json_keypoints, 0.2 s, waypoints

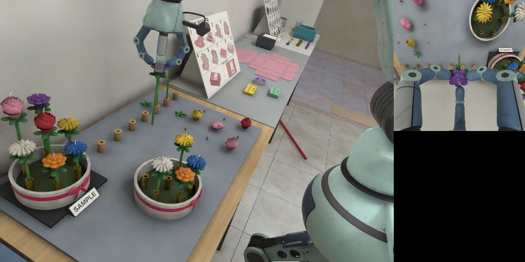R 491 97 257, 1 0 -100, 51 86 1, 32, tips 0 -25 132, 19 12 132, -21 13 132. Base. Camera 186 638 512, 26 -79 -55, -89 -42 18
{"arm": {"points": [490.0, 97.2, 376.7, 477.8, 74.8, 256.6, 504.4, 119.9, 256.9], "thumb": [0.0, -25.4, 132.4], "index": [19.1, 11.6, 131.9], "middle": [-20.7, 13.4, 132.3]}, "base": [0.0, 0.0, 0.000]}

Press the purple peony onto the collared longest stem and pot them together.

{"arm": {"points": [457.5, 135.3, 378.9, 448.2, 119.7, 258.8, 467.1, 151.9, 258.9], "thumb": [0.0, -17.5, 127.5], "index": [10.7, 7.1, 126.5], "middle": [-11.2, 6.4, 126.8]}}
